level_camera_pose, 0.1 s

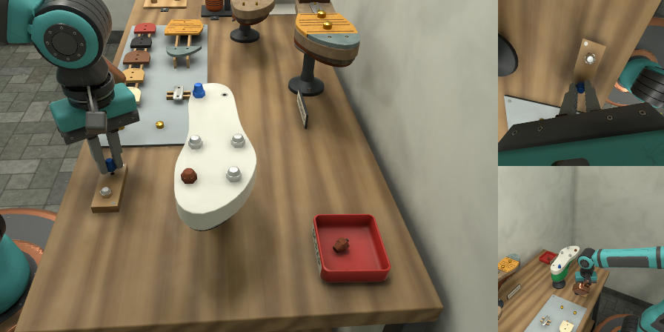R -220 446 515, 0 100 -1, -83 0 -56, 15. Camera 1263, 1 66 75, 100 -1 0
R445611379500600499417500444015

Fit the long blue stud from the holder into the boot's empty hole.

R445600379500600499420500439000
